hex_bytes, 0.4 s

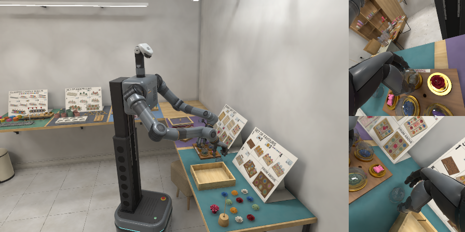R 304 798 1338, -1 100 -2, 89 1 45, 63, tips 17 7 124, 27 86 125, 6 87 124, -13 40 67. L 205 809 1517, 0 100 0, 68 0 73, 43, tips 17 -17 123, 26 -78 124, 6 -75 124, -14 -42 56. Base. Camera 871, 0 35 94, 100 1 0

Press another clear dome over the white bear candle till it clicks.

8008008008008008005608008008008008008008008008008008008007FE800881800800800B56800800800800800800800800800800800800800800800
